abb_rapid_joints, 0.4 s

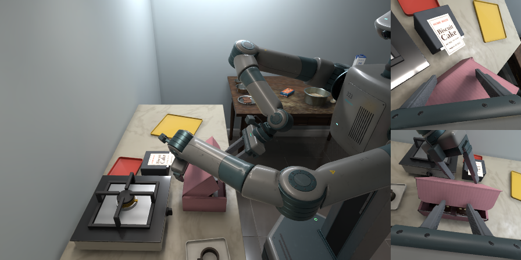R joints 106 8 -112 120 -124 88 124, 601 13 142, 68 -8 -73, -12 -99 0, 60. L joints 83 16 -82 61 -72 72 11, 744 -22 101, -5 -54 -84, -47 -72 50, 110. Torso joints 707. Base. Camera 754 684 740, -5 -83 -55, -100 7 -1
T_ROB_R: MoveAbsJ [106.2,7.9,-111.7,120.3,-123.9,88.2,124.4], vmax, fine, tool0;
T_ROB_R: g_MoveTo 59.6;
T_ROB_L: MoveAbsJ [83.1,16.2,-82.1,60.7,-72.0,71.7,10.7], vmax, fine, tool0;
T_ROB_L: g_MoveTo 110.2;
Set_torso [706.5];
Set_base [0.0,0.0,0.0];

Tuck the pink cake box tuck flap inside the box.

T_ROB_R: MoveAbsJ [104.1,10.1,-110.2,115.9,-116.2,81.8,117.3], vmax, fine, tool0;
T_ROB_L: MoveAbsJ [81.5,15.8,-82.6,60.0,-72.6,70.9,9.6], vmax, fine, tool0;
T_ROB_L: g_MoveTo 110.0;
